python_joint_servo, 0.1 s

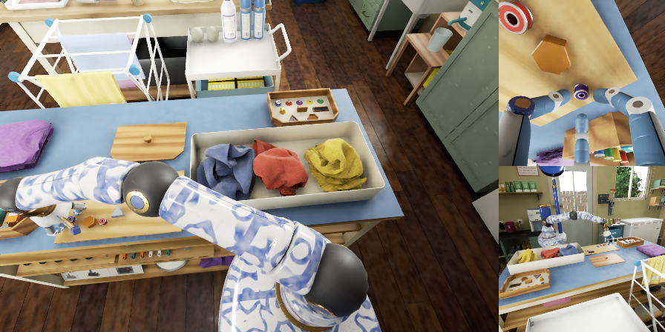R joints -57 73 35 45 -48 53 -21, 334 664 34, 21 26 -94, -36 92 18, 34, tips 0 -25 146, 22 13 147, -22 13 147. Torso joints 526. Base. Camera 9 145 736, 54 -5 -84, -10 -100 0
arm.servo_j([-0.999, 1.273, 0.609, 0.787, -0.840, 0.931, -0.369])
arm.gripper.move(0.034)
arm.move_thumb(0.000, -0.025, 0.146)
arm.move_index(0.022, 0.013, 0.147)
arm.move_middle(-0.022, 0.013, 0.147)
torso.move(0.526)
base.move(0.000, 0.000, 0.000)

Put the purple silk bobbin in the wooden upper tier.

arm.servo_j([-0.999, 1.281, 0.605, 0.789, -0.842, 0.920, -0.366])
